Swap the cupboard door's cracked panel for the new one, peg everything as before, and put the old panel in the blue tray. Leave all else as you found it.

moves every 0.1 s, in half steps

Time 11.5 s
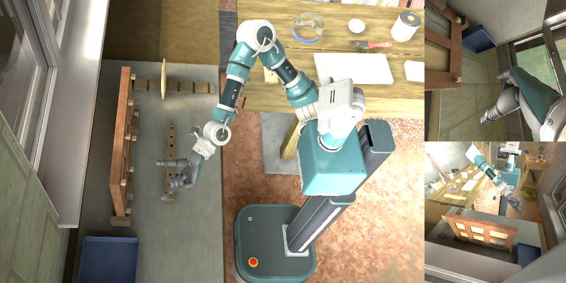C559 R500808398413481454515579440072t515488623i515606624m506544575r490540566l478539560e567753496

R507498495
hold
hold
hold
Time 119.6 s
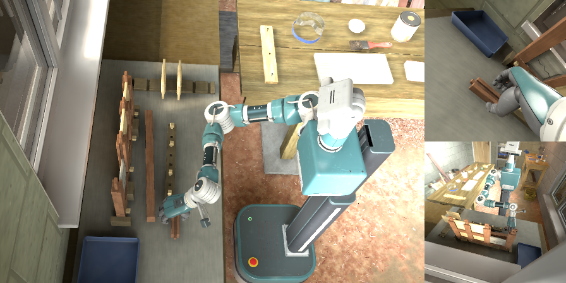C559 R511882395502600501401502484045t515516624i521577626m504576625r487574622l472577609e549846480

R477418529l500502500e484456521
R459408550500502502500i500499500e485446537
R445402565e488444547
R438402573e493446548
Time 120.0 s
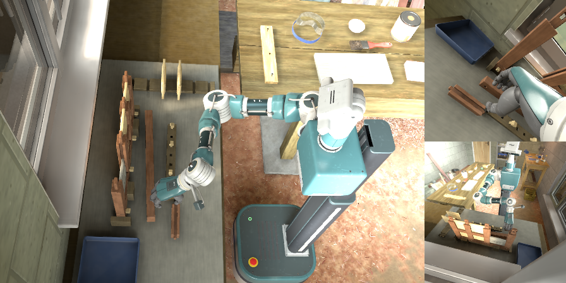C559 R503864405501600500401501485044t515517624i521576626m504576625r487577622l472579609e546835488

R430408570e495448540
R409430558e493454520
R390454541e491462496
R386482521e489474474
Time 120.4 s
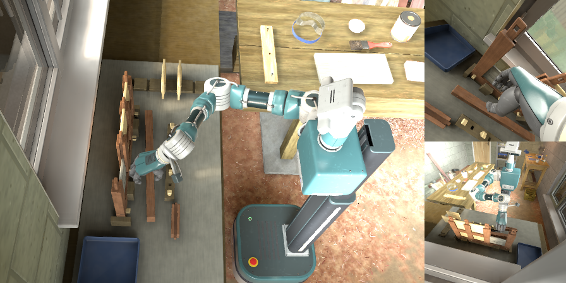C559 R484849418501600500401501485044t515517624i521576626m504576625r487577622l472579609e544825492

R398500509e486480460
R423508502
R447506500
R471504499
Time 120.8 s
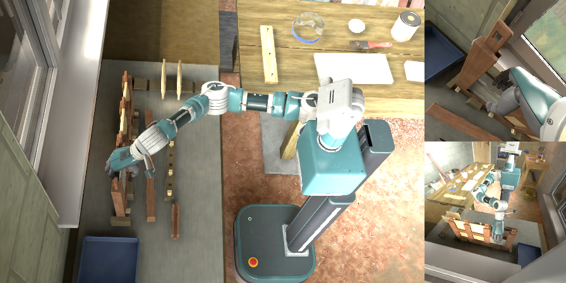C559 R466849420502600500401502485044t515517624i521576626m504576625r487577622l472579609e542822484

R486502499
R495500497
hold
hold
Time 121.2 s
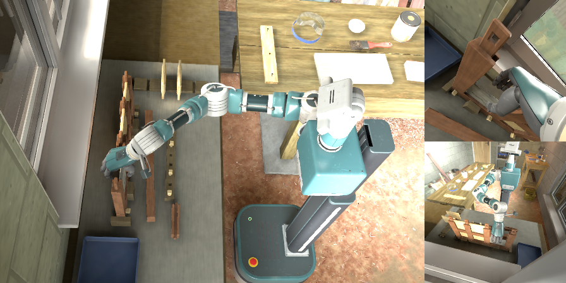C559 R463849420501600500401501485044t515517624i521576626m504576625r487577622l472579609e542821483

hold
hold
R502518498500502502500t500505500i500494500m500495500r500494500l500496500
R502536498
R502544500i500494500m500495500r500494500l500496500
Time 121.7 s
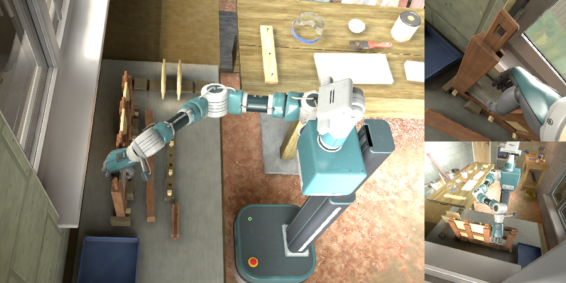C559 R463852420500600500401500486039t515520624i521573626m504574625r487574622l472577609e542824483

R502538500t500503500i500494500m500495500r500494500l500495500
R504528497500502500500t500503500i500494500m500495500r500494500
R504518497t500503500i500494500m500495500r500494499l500495500
Rt500503500i500494500m500495500r500494499l500495500
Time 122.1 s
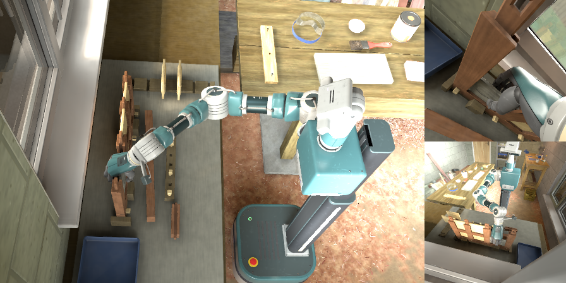C559 R463860420500600500401500487027t515524624i521565626m504567625r487565622l472571609e543827484

Rt500504500i500494499m500495500r500494500l500495500
Ri500494499m500495500l500495500
Rt499504500i500494500m500495500r500495500l500494500
Rt499504500i501500500m500495500r500494500l500494500
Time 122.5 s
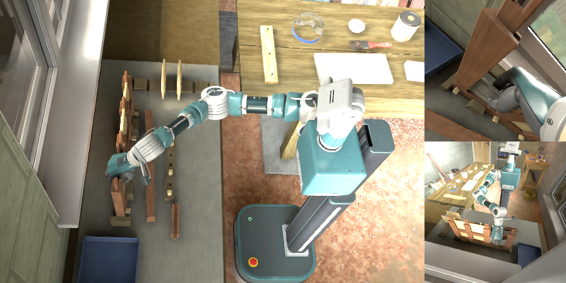C559 R463860420500600500401500487018t515528624i521560626m504560625r487559622l472564609e543827484

Rt500504500i500500499m500495500l500494500
R504500497t500499500m500495500r500495500l500494500
Rt500505499i499495499m500499499r500498499l500494500
Rt501514496i500491498m501498498r501497499
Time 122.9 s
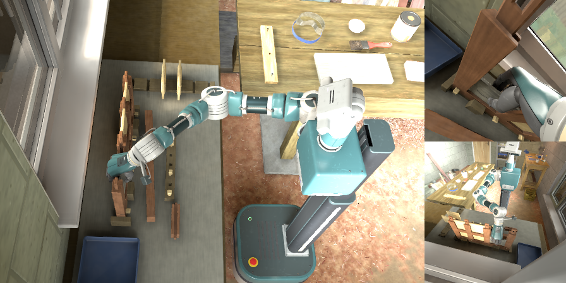C559 R463860420500600500401500487016t515528625i521559625m504557626r487554622l472556610e543827484

Rt502523492i500488496m501496497r501496498
Rt502524492i499487496m501494498
R504498497i499487495
R504484497m500494497
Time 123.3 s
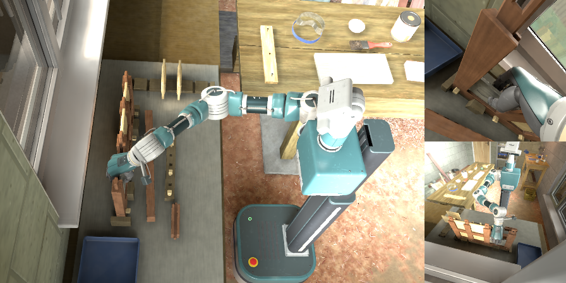C559 R463860420500600500401500487013t515530624i521558626m505557625r488555622l472554609e543827484

R504468497
R504444497
R502424500
R502410500e490446490
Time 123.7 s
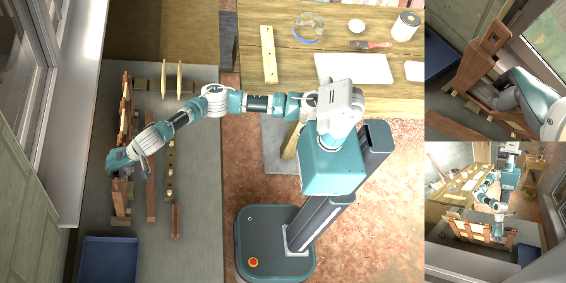C559 R463847420500600500401500487013t515530624i521558625m504557625r488555622l472554609e542822483

R502400498
R504396497
R504396497
R504398497
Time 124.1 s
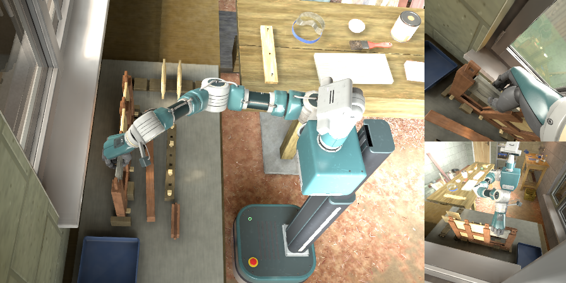C559 R463826420500600500401500487013t516530624i521558625m504557625r488554622l472554609e541810480

R502398498
R502398498i499487495m500496498
R505400495
R513406483500500502500e510434466
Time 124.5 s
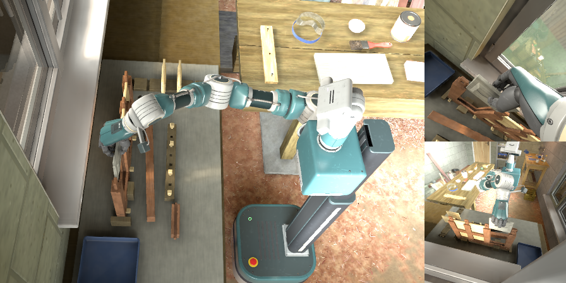C559 R463804419500600500401500487013t516530624i521558625m504557625r488554622l472554609e541797474

R526416467501498504500e510440466
R549448436501498508500
R572480405500498510500
R583502391498496513500
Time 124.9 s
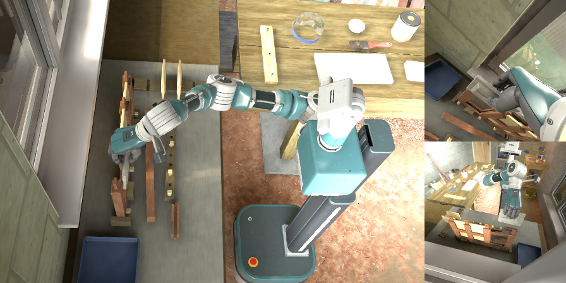C559 R474795404494600500401494485013t516530624i521558625m504557625r488554622l472554609e542790468

R583510389498496513500
R567532390497494519500e497524464
R543554392497492525500e499520474
R507584409494490532500e496534489
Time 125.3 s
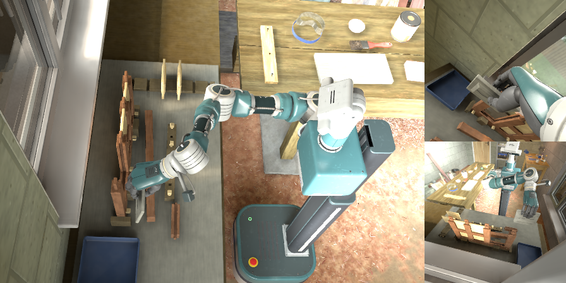C559 R485804381478598497404478481013t516530624i521558625m504557625r488554622l472554609e542794461

R477604429492490534500
R459616445492488536500
R454616450495488538500e495556497
R452618452495488538500e498542490
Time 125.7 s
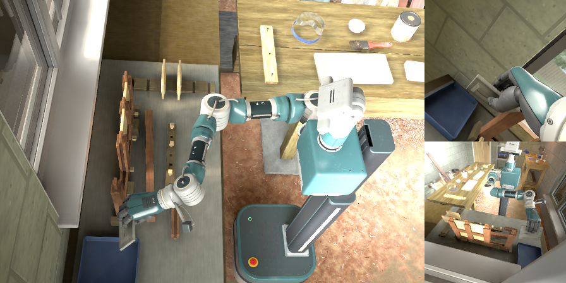C559 R475828369454588491415453475013t516530624i521558625m504557625r488554622l472554609e541806460

R452616452493488538500
R448622453493488538500
R446616453493490538500
R451616456494490536500
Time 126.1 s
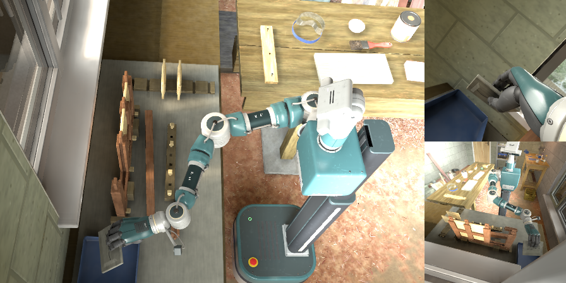C559 R464853358434573482433432471013t516530624i521558625m504557625r488554622l472554609e543822453

R458614461496490533500
R473608477498494523500
R488594490498498511500
R494568501499500504500t500523492i499486495m500497499e537544457
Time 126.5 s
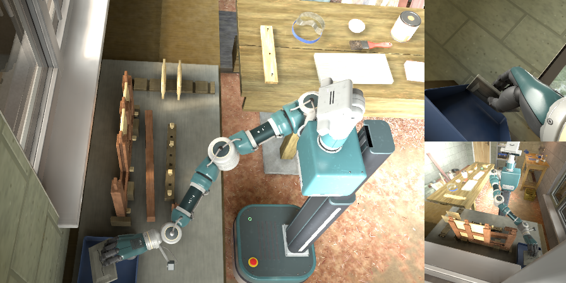C559 R458873352425563478444423470013t516530624i521558625m504557625r488554622l472554609e552838439

R499546504e529530468
R501528506
R503514504
hold
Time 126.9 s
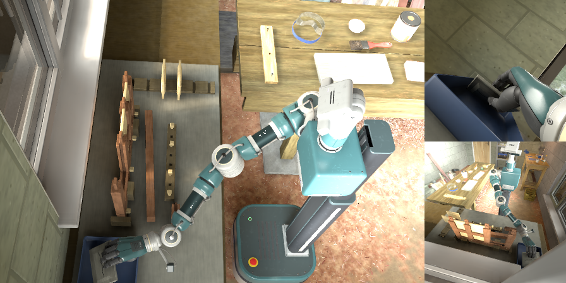C559 R458879353425563478444423470013t515530624i522558626m504557625r488554622l472554609e556842434

R502500502
hold
hold
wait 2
R505496503
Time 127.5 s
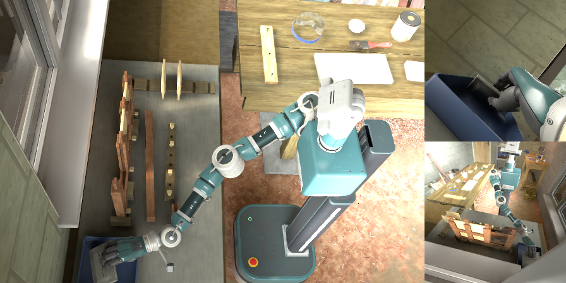C559 R458879353425563478444423470013t515530624i522558626m504557625r488554622l472554609e556842434

R505494505
hold
R503496504
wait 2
R504500501t500516495i499489496m500498499r500497499
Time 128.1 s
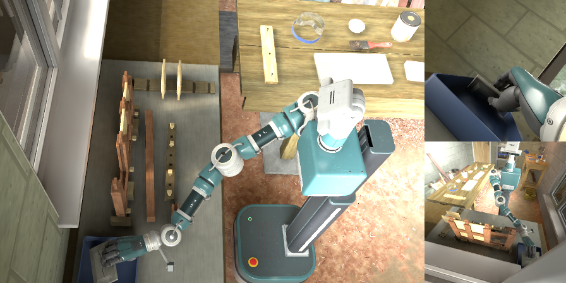C559 R458879353425563478444423470013t515530624i522558626m504557625r488554622l472554609e555842435

Rt500505499i500497499m500499500r500499500
Rt500499500i500501500m500501500r500501500l500501500
Rt500499500i500502500m500502500r500501500l500502500
Rt500499500i500502500m500502500r500502500l500503500
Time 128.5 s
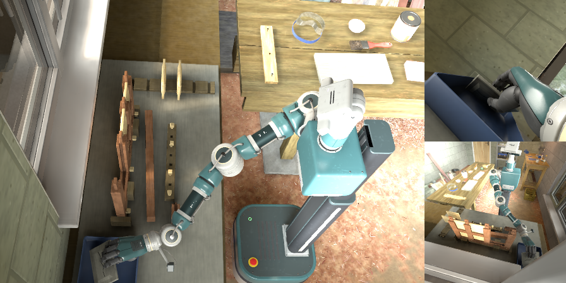C559 R458879353425563478444423470017t516528625i522560626m504558625r487555622l473555609e555843435

Rt500498500i500502500m500503500r500503500l500503500
R505500503t500495500i500507500m500508500r500508499l499508500
R509502502t500490499i500512500m500512500r500516500l500513500
R513500506t499486499i500514500m500513500r501513500l500515500
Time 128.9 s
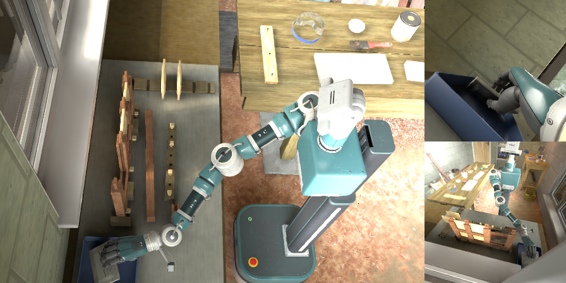C559 R459880354425563478444423470030t516522625i522567626m503566625r487564622l472564610e555843436

R518498507t499488499i499510500m500510501r500510500l500511500
R522494508t499492499m500506500r500507500l500510500
R526492507t500497499
R528490507t500501500r500503500
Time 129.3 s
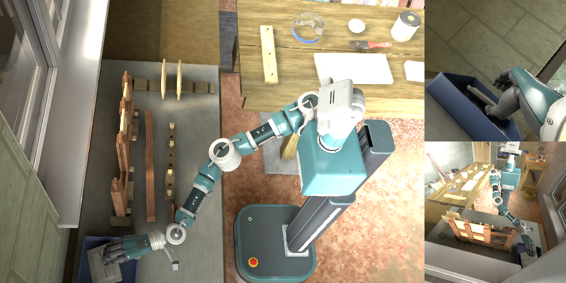C559 R463879355425563478444423470053t515509623i521577626m503576625r487576622l472578610e553845442

R526488509t500503501
R520474507t500507501
R515456503
R511434502t500505500e480470522
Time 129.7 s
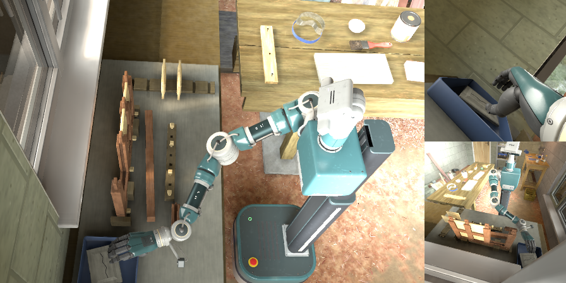C559 R467874356425563478444423470047t515515624i521577626m503576625r488577622l472579610e551844448

R511420504e476462525
R523416514e477466539
R544426528e480476555
R572446550e486492578
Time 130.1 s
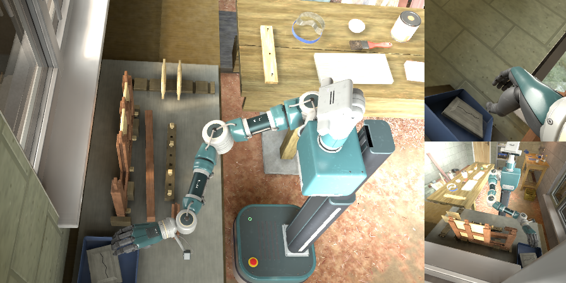C559 R472857359425563478444423470045t515517624i521577626m503576625r488577622l472579610e546838457

R596464570e493504593
R603476585500500498500e499506602
R597480594501502496500e504504599
R577484608502504491500e510498606
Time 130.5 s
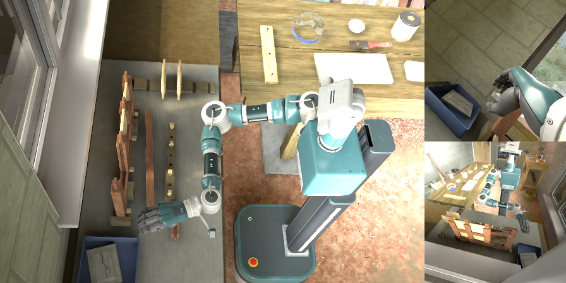C559 R492851376426564478443423470045t515517624i521577626m503576625r488577622l472579610e546838478

R555488620502504487500e517490615
R526492629503504483500e525478622
R507498635505506481500e535474624
R497500635504506479500e545468622
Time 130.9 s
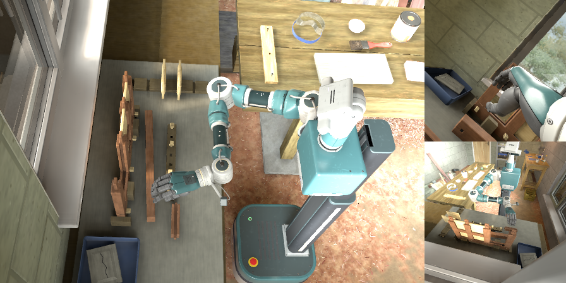C559 R499849404433572482434431471045t515517624i521577626m503576625r488577622l472579610e551834503

R494500633504506479500e555462620
R494498633504506479500e564456614
R494498633504506479500e573454606
R494498633502506479500e581452597
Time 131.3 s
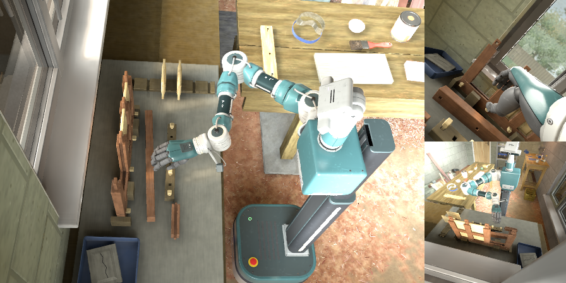C559 R499850433444582487423443472045t515517624i521577626m503576625r488577622l472579610e564826527

R492498634504508479500
R492500634504508479500
R492500634504506479500
R492498634504506479500
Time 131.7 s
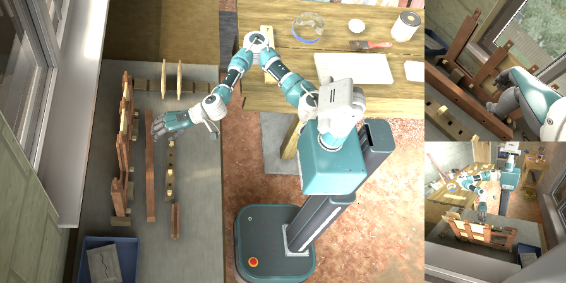C559 R497850462457590491414456475045t515517624i521577626m503576625r488577622l472579610e583817544

R492498634504506479500
R492498634502506479500
R492500634502506479500
R494500633504506479500
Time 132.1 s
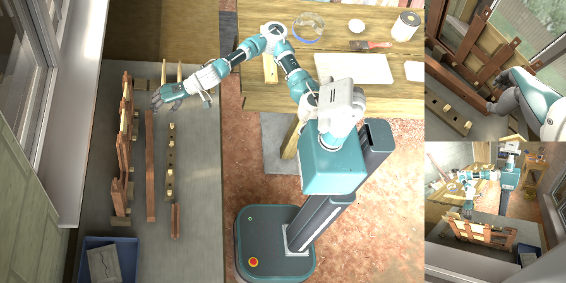C559 R496850492471596494407470478045t515517624i521577626m503576625r488577622l472579610e598812551

R494500633504506479500
R494498633504506479500e522488508
R492500634504506479500e509490504
R492500634504506479500e496494501
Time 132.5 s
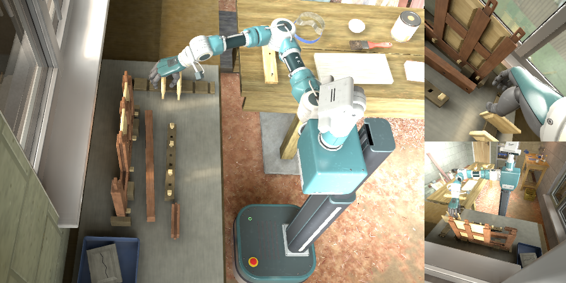C559 R495850521486599497403486482045t515517624i521577626m503576625r488577622l472579610e603810553

R493506627504506479500e486500499
R495524605505504483500e481502495
R498542576504504487500e481504495
R499532541
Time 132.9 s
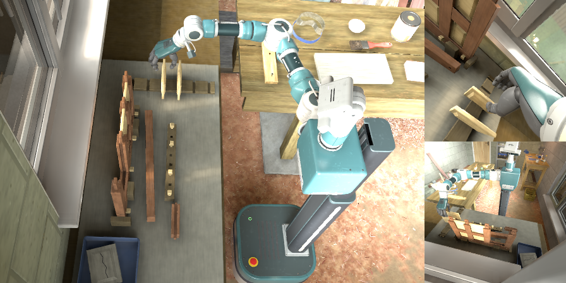C559 R494856545499600499401499485045t515517624i521577626m503576625r488577622l472579610e600810552

R502512512
hold
hold
R502498498
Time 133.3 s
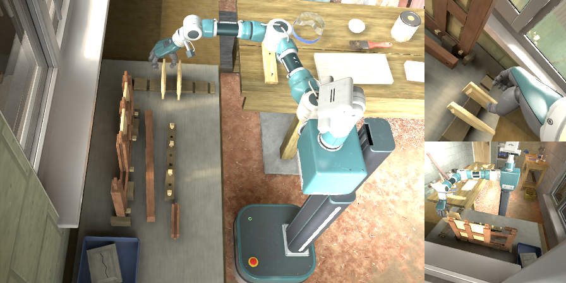C559 R494857546500600500401500486045t515517624i521577626m503576625r488577622l472579610e600810552

hold
R501498496
R501498494
R501498494
hold
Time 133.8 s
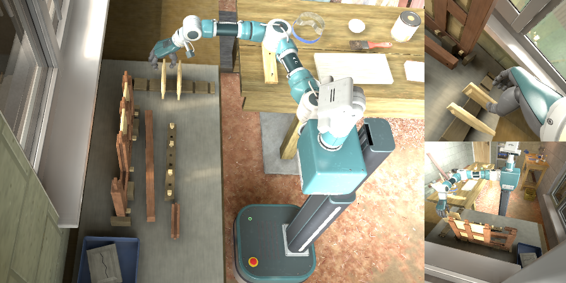C559 R494857546500600500401500486045t515517624i521577626m503576625r488577622l472579610e600810552

hold
R502516498
R502532500
R502530500
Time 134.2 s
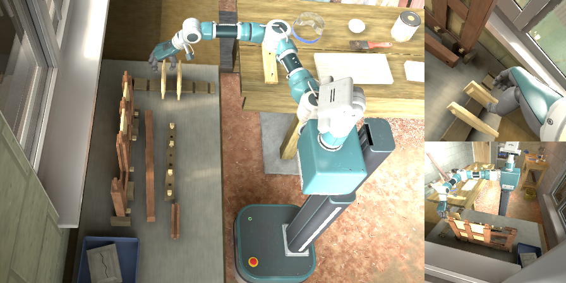C559 R494862546500600500401500486045t515517624i521577626m503576625r488577622l472579610e600811552

R502516500500500500500
hold
hold
R502498498
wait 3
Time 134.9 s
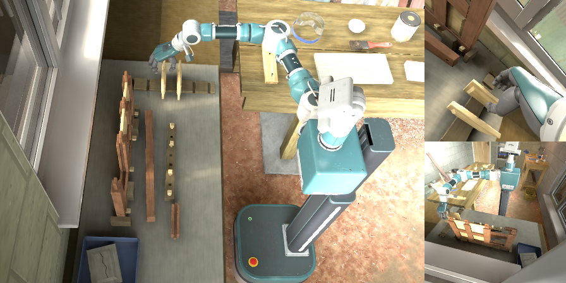C559 R493863546500600500401500486045t515517624i521577626m503576625r488577622l472579610e599811552

R502516498t500504500i500494499m501495500r500495500l500497500
R502534498
R502542498502500498500t500504500i500494500m500495500r500494500l500497500
R500538498t500504500i500496500m500495500r500494500l500496500
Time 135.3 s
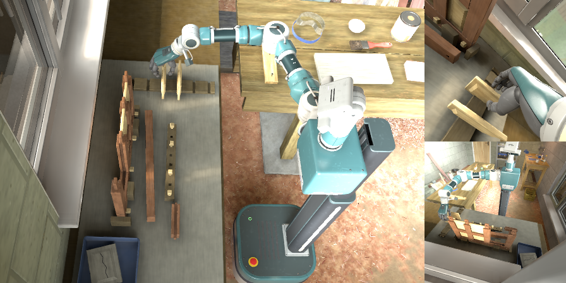C559 R493870546501600500401501486035t515521624i521570625m504571625r488571622l472576610e599812551

R502526498i500496500m500495500r500494500
R504516497t500504500i500495500m500495500r500494500l500496500
Rt500504500i500496500m500495500r500494500l500496500
Rt500504500i500496500m500495500r500494500l500496500
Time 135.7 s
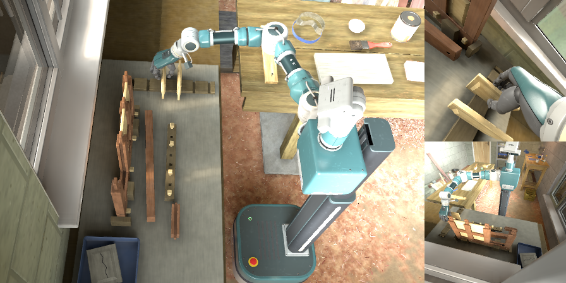C559 R493874546501600500401501486025t515526624i521565625m504565625r488563622l472570610e598813551

R502498498t500504500i500495500m500495500r500494500l500495500
Rt500504500m500495500r500494500l500495500
Rt500504500i500495500m500495500r500494500l500494500
Rt500504500i500495500m500495500r500494500l500494500
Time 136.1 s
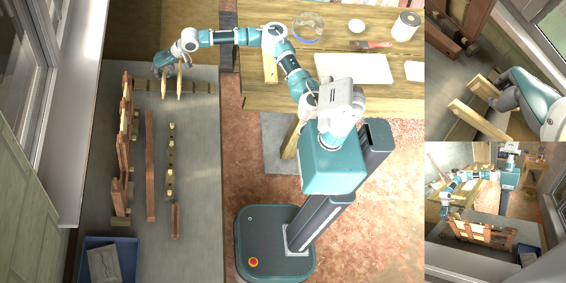C559 R493874546501600500401501486016t515529625i521560626m504559625r487556622l472564610e598813551

Rt500499500i501500500m500495500r500494499l500494500
Rt500505499i500498499m500499499r500498499l500492500
Rt501515496i500494498m500499499
Rt502524492i499489496m500497498
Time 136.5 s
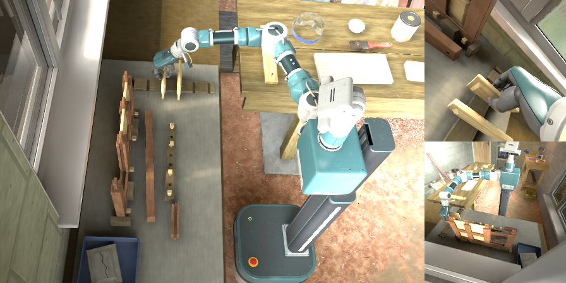C559 R493874546501600500401501486014t515530624i521560625m504558625r487555622l472556610e598813551

R502494498t502524492i499488496m500495498r501497499
R504478497i499486495m500493497r501496498
R503458495
R502438489
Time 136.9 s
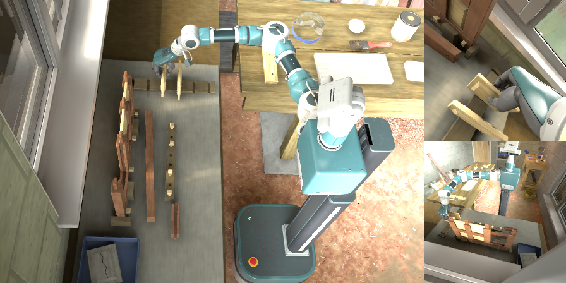C559 R493868546501600500401501486013t516531624i521559625m503557625r488554621l472555610e598813551

R502422479t501523492r500498499
R502402465
R501384451
R502376435
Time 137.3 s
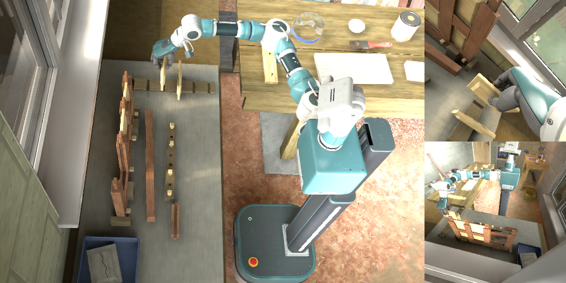C559 R493847538501600500401501486013t516531624i521559626m503557625r487554622l472555610e598809551

R502378422e473470489
R498392405e463468485
R493410385e453470478
R490434370e444474472
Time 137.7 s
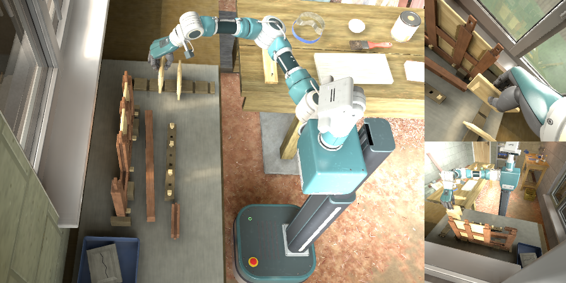C559 R492826517501600500401501486013t516531624i521559626m503557625r487554622l473555610e590803548

R490450361e437474465
R490458359e435472459
R490462359
R490462359
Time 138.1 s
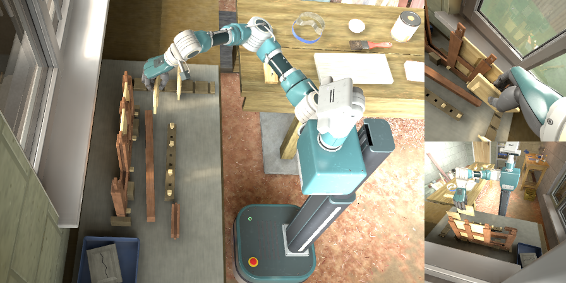C559 R489817487501600500401501486013t516531624i521559626m503557625r487554622l473555610e577797539

R490462357t500523492
R490460357e429462424
R490460357e434460417
R490460359e438460408
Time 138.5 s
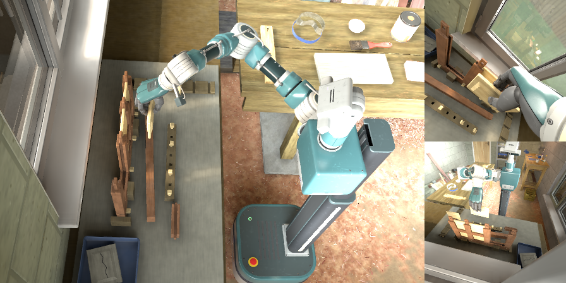C559 R486809457501600500401501486013t515531624i521559625m503557625r487555622l473555610e561789523

R486464360e442464399
R472470363500500500500e446468386
R458478372e451476377
R442490395e462488385
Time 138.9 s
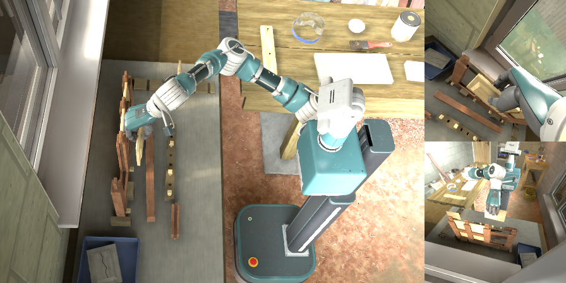C559 R478804429502600501401502486013t515531624i521559625m503557625r487555622l473555610e550782499

R435500425e471496398
R445506455
R461504475
R475502488
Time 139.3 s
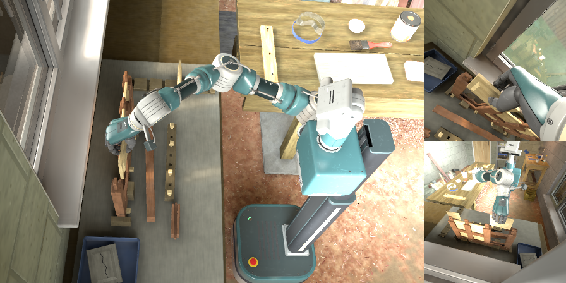C559 R467805420502600501401502486013t515531624i521559625m503557625r487555622l473555610e546782482

R486500492
hold
R501500496t499523492m501494497
hold
